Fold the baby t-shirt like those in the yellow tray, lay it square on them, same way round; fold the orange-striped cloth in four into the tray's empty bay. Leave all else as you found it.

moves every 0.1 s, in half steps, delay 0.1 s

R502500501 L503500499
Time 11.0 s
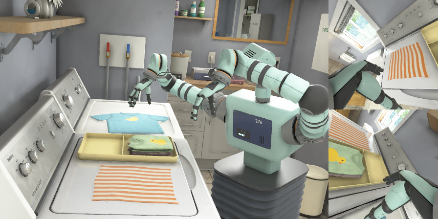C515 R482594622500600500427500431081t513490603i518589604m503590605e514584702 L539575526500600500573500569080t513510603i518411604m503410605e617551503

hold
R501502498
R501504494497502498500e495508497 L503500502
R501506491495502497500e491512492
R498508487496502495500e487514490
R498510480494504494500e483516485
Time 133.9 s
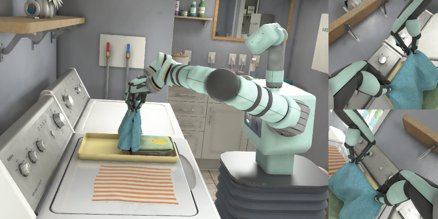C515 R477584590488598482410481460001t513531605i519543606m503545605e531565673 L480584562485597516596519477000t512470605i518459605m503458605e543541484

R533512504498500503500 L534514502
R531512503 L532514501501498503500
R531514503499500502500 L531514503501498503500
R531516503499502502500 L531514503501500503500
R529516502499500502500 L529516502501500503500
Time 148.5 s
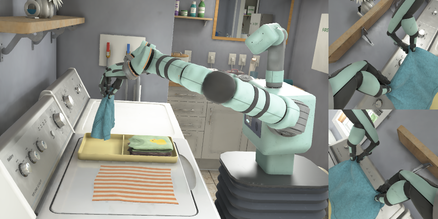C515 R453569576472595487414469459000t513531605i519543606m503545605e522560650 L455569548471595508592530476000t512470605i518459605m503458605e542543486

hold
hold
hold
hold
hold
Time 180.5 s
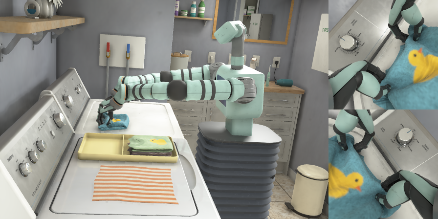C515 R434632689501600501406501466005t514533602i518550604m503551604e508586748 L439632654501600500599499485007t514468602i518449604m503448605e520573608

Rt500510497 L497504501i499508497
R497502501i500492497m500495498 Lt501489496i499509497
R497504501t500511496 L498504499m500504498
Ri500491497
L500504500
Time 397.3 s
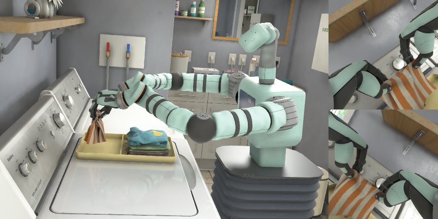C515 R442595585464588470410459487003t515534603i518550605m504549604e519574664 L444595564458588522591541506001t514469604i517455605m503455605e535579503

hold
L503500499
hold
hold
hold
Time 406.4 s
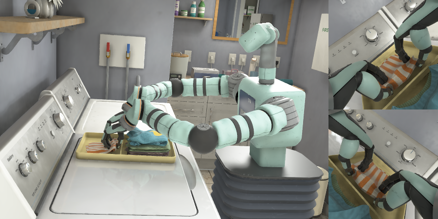C515 R459623586504598478403499476022t513522604i518557605m503557605e520582666 L461623565499597522600501497021t513478604i518444605m504444605e537587501

R506500501503498488500t500496500i500503500 L504498500501504487500
R504500500503496488500 L504500500500502488500m500497500
R504500500504496486500 L504500500498502487500
R504500500504498486500 L504500500500504486500
R504500500503498488500 L504500500498504487500
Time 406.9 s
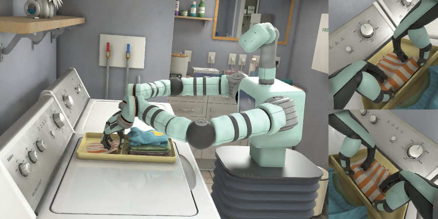C515 R460623587518597482404513474029t513519604i518560605m503561605e519580662 L462623565513597522599488493029t513481604i518440605m504440605e535585504

L503500499500502493500
hold
hold
R500492500i500501500 L503492499i500499500m500499500
R497484501 L500484500499500502500
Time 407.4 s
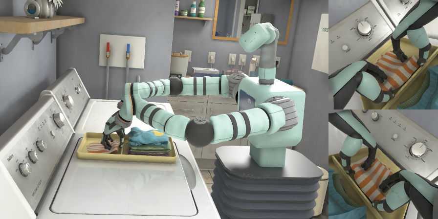C515 R461623587522596483405517473030t512518604i518560605m503561605e518579660 L462623565518596522598483492030t512482604i518440605m504440605e535584506

R497476501499500502500 L498474499
R498468503500500504500 L498468496500498504500
R499462506499500506500 L499462494501498506500
R499458506499502506500t500497500i500502500m500503500 L499458494501500506500t500504500i500497500m500497500
R500460507499502506500t500492500i500508500m500508500 L500458493499500506500t500509500i500491500m500491500
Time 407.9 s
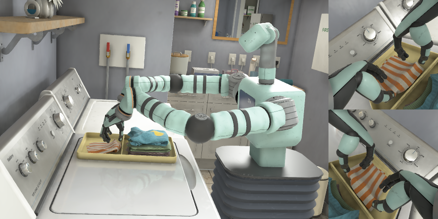C515 R459614587519597482405513473031t512518604i518561605m503561605e518576661 L461614564515596522599487493031t512482604i518439605m503439605e534580505

R501460510t500486500i500513500m500513500 L501460491499498506500t500514500i500486500m500486500
R501460510499500506500i500512500m500512500 L504462490500498507500
R503462511499502509500i500507500m500507500 L505462489500498507500m500494500
R504462517501502510500 L508462484497498508500
R506462520502502508500 L509464482497498508500
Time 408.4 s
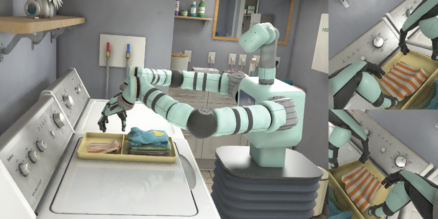C515 R459603590512597481404507474059t512504604i518575606m503575605e519571665 L461603561508597522600493494059t512496604i518425605m503425605e535575502

R508466521500502507500e507476523 L510466480497498508500
R509472520500502507500 L512470481497500508500
R508478517501500506500 L509478485499500506500
R506484513501500503500 L506486490498498503500
L503492495
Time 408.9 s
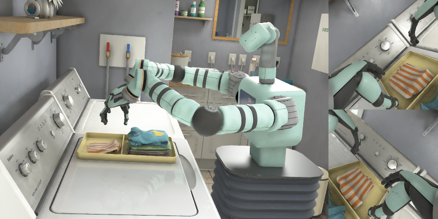C515 R460595595505598482403501475060t512503604i518576606m503575605e520565671 L463596556501598520600500496060t512497604i518424605m503424605e538571496

hold
hold
hold
R497502498501500503500t500501500i500501500 L502504501t500495500i500505500m500505500
R490504494501498506500t500506500i500498500m500498500 L502508501501502498500t500494500i500504500m500501500
R480506490501498510500t500503500i500499500 L501512503t500497500i500502500m500502500
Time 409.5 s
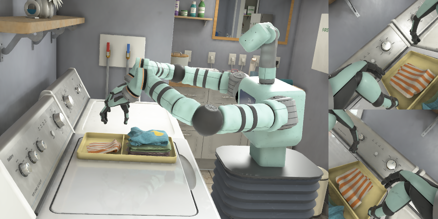C515 R460595596505598482403500476060t512504604i518576606m503575605e521565671 L463595556501598519600500496058t512496604i518425605m503425605e538571496

R475510487500496512500t500505500i500496500m500495500 L500514504499502497500t500495500i500506500m500506500
R472512485500496512500t500504500i500496500m500495500 L500518504499504494500t500495500m500512500
R470514484502496513500i500496500m500495500 L500520504499504494500t500493500i500507500m500512500
R469516481502496513500i500496500 L501520506500504496500t500489500i500510500
R470516479502496513500t500502500i500499500m500499500 L501518506500504496500t500489500i500512500m500506500
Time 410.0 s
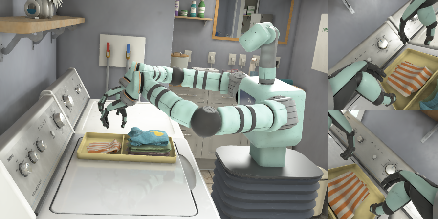C515 R452598592495598483404491472048t513510604i518571606m503569605e519568666 L462600557505598519600496493040t513488604i518434605m503437605e537573498

R473516479500496514500t501508499i500496499m500498499 L500518504500502496500t500490500i500511500m500505500
R475516480500494514500t500501500i500499500m500499500 L500520504500502496500t500497500i500505500m500505500
R476516478502496513500t500498500i500499500 L501520506499504497500t500497500i500503500m500505500
R475516475502496513500 L501518506499504497500t500499500m500501500
R473516471500496514500 L500518504499502494500t501493499i500505499m500502499
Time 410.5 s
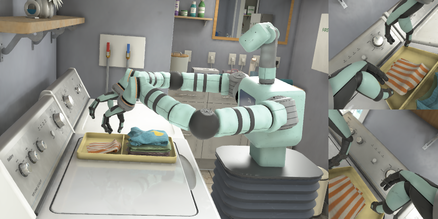C515 R443603586485597484407480468042t513513604i518568605m503567605e518572659 L462605558510598519599492490018t513477604i518446605m504445605e536575500

R471518470500496514500 L500518504t500499500i500501500m500501500
R471520470500496514500 L501518506500502496500t500495499i500503499m500503499
R474520470500496514500 L501518506500502496500t499501500i500498500m500501500
R475520473500496512500 L501518506499502497500
R478522475500496512500 L501520506499502497500
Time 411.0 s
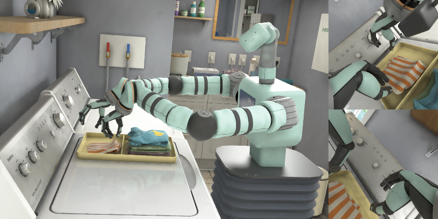C515 R434608578473595484412469464044t513511604i518568605m503567605e517576647 L462610559515597518598487488011t513472604i518450605m504448605e535577502

R484524481500496514500 L502522504499502494500
R488524485500496514500 L504524505
R494528491 L503528507499500497500
R499532497500500504500 L502530504
R501536498 L502532504
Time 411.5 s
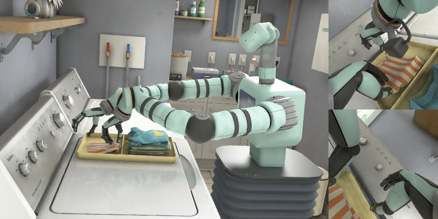C515 R429615573464592483417461461044t513511604i518568605m503567605e519580639 L462617561519597517598483487014t512474604i518447605m504448605e535580505

R501534498 L502534504
R503528499 L503528502
R504520500 L503518502
R503510502 L502508501
L502502501
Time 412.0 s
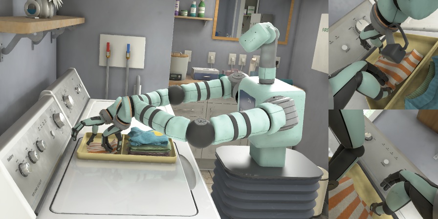C515 R429623572463591483417459461044t513511604i518568605m503567605e520585637 L462625561519597517598483487014t512474604i518447605m504448605e535584505

hold
hold
R502502501
R500504500 L503500499
R500506500 L503502499
R499506502
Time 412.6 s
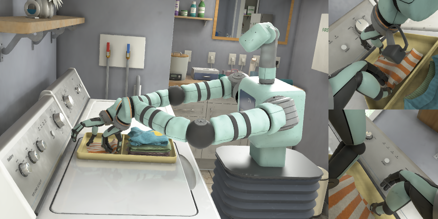C515 R428624572463591483417460461044t513511604i518568605m503567605e520585636 L462625561519597517598483487014t512474604i518448605m504448605e535584505

hold
hold
hold
R501502503
R501502506
R502502508t500498501
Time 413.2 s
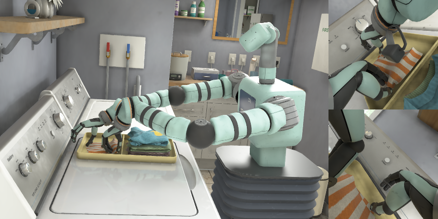C515 R428624572464591483417460461043t513512604i518568605m503567605e520585635 L462625561519597517598483487014t512474604i518447605m504448605e535585505

R501502510t499498501
R502502513
R503502514t499497500 L502500501
R502502513t498496500
R502502513
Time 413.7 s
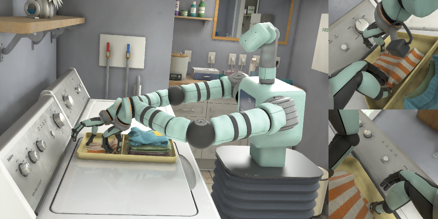C515 R428624575463591483417460461043t514512605i518568605m503567605e520586638 L462625561519597517598483487014t512474604i518447605m504448605e535585505

R502502513
R502502513
R501502510 Li500500501
R500504507
Rt498497499
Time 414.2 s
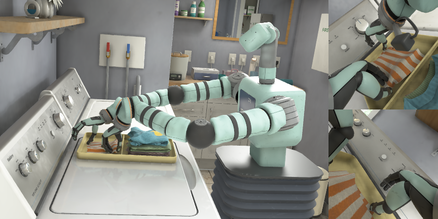C515 R428624577463591483417460461044t513511605i518568605m503567605e519586641 L462625561519597517598483487014t512474604i518447606m504448605e535585505

Rt498496499 Li500501500
hold
R503502502
Li500501499
R502502501
hold
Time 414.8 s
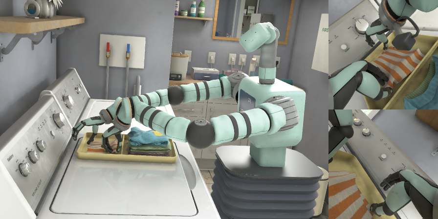C515 R428624578463591483417460461045t512510604i518568605m503567605e519586642 L462625561519597517598483487014t512474604i518447606m504448605e535585505

Rt499498501
R502500501t499497501i500501500m500501500 L502498501t500501500i500498500m500498500
R503490502 L500488500
R503476502 L500476500
R505460503500500500500t501500500m500501500e494474513 L499462497
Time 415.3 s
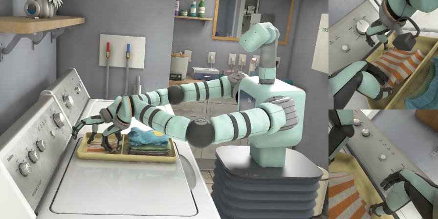C515 R428623578463591483417460461048t512508605i518568605m503568605e519586642 L462623561519597517598483487016t512475604i518446605m504446605e535584505

R508450510499502497500t501502500 L499450494501500503500
R516446524499502494500 L502444489501500506500
R522444537498502492500t500497500i500504500m500505500 L503444483500500507500t500504500i500497500m500497500
R528448543497504489500t500491500i500510500m500510500 L507448481500498507500t500510500i500491500m500491500
R533454546497504489500t500486500i500515500m500514500 L513452480500498507500t500514500i500486500m500486500
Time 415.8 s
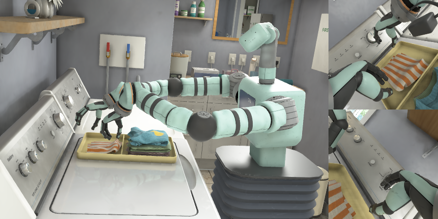C515 R431608584467593482415463463052t512507605i518571605m503571605e518578651 L461609558515597518598488487020t512477604i518444605m503444605e535578502

R539460543500502488500t500488500i500512500m500512500 L518458476500500507500t500517500i500483500m500483500
R543464541502502489500 L523464474499500506500t500518500i500483500m500483500
R546466540502502489500i500502500 L528466470497500505500t501518500i500483500m500483500
R546468543503502488500e512468550 L532466468497500505500m500488500
R548470544503502488500 L535468466499500506500i500494500
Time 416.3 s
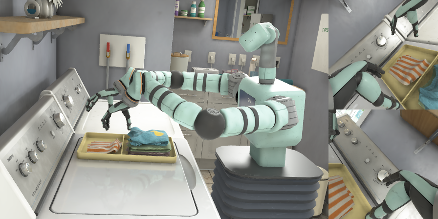C515 R442598596476596484411472465079t512494604i518586605m503585606e519572667 L467598551508598516599494488072t513503605i518418606m503418605e540573493

R550472545503502488500 L538472462500500504500t500502500
R550476545503502488500 L539476460498500503500
R551478543501502487500 L539478460497500505500
R553480544503500488500 L537482464497500505500
R553484544503500488500 L537484467498500503500
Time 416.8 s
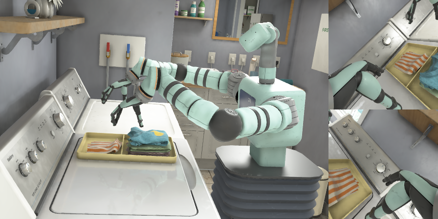C515 R456591608486598486407482467079t512494604i518586605m503585606e524565681 L477591540502599514599500488080t513507604i518414605m503415605e549569481

R551488543502502489500 L536486468
R552488542503502492500 L537488471498500499500
R555488541503502492500 L539488475496500500500
R556490539503502492500 L541488479
R558490539503502492500 L543490480
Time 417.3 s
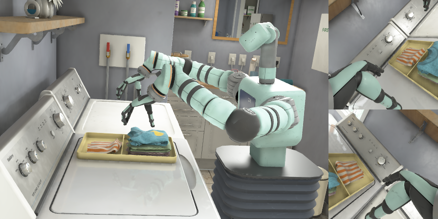C515 R471587620493599489406490468079t512494604i518586605m503585606e533560694 L487587532501599512599501488079t513507604i518414605m503415605e558566473

R559490537503502492500 L545492481498500499500
R559492537503502492500 L547492482496500500500
R559494537503502492500 L547494485
R559496534503502492500 L546496486
R554498531501502494500 L542496489498500499500
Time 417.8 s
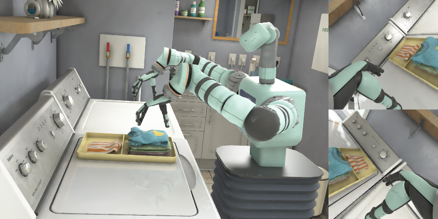C515 R487585630499600491405496470079t512494604i518586605m503585606e544554705 L499585527500600510599501489079t513507604i518414605m503415605e569561466

R540498523500500496500 L531498491
R528500515500500496500 L522500495
R516500508 L512502496
R506500501
L502500501
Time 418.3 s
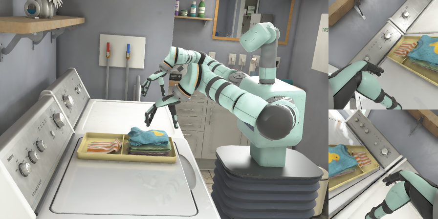C515 R495585635502600492405500470079t512494604i518586605m503585606e552552710 L505585525501600509599500489079t513507604i518414605m503415605e576559463

hold
R502500501
hold
hold
L503500499
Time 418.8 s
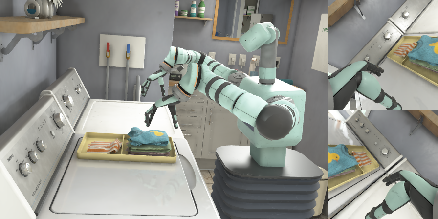C515 R495585635502600492405500470079t512494604i518586605m503585606e552552710 L505585525501600509599500489079t513507604i518414605m503415605e576559463

hold
hold
hold
hold
hold
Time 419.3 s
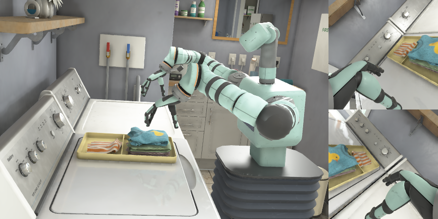C515 R495585635503600492405500470079t512494604i518586605m503585606e552552710 L505585525501600509599500489079t513507604i518414605m503415605e576559463

done
